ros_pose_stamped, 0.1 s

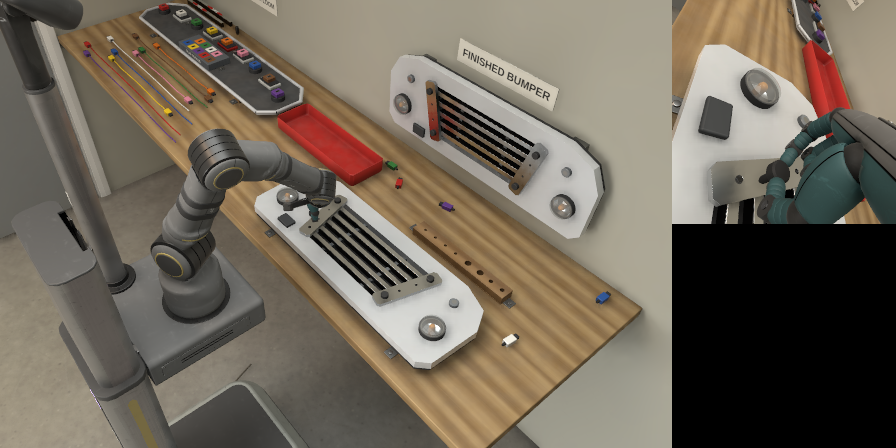R 417 41 104, 1 0 -100, 53 85 0, 6, tips 15 26 90, 16 52 91, 5 38 53. Base. Camera -222 -863 1162, 44 56 -70, 79 -62 0
pose: {position: {x: 0.4170, y: 0.0414, z: 0.1038}, orientation: {x: 0.273, y: 0.962, z: 0.001, w: 0.003}}
gripper: {position: 0.0057}
thumb: {thumb_x: 0.0147, thumb_y: 0.0264, thumb_z: 0.0901}
index: {index_x: 0.0160, index_y: 0.0520, index_z: 0.0911}
middle: {middle_x: 0.0054, middle_y: 0.0375, middle_z: 0.0531}
base: {forward: 0.0000, left: 0.0000, turn_left: 0.000}

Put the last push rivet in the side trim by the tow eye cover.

pose: {position: {x: 0.4095, y: 0.0474, z: 0.0936}, orientation: {x: 0.257, y: 0.966, z: 0.003, w: -0.001}}
gripper: {position: 0.0000}
thumb: {thumb_x: 0.0147, thumb_y: 0.0334, thumb_z: 0.0871}
index: {index_x: 0.0159, index_y: 0.0440, index_z: 0.0882}
middle: {middle_x: 0.0054, middle_y: 0.0374, middle_z: 0.0534}
base: {forward: 0.0000, left: 0.0001, turn_left: 0.000}
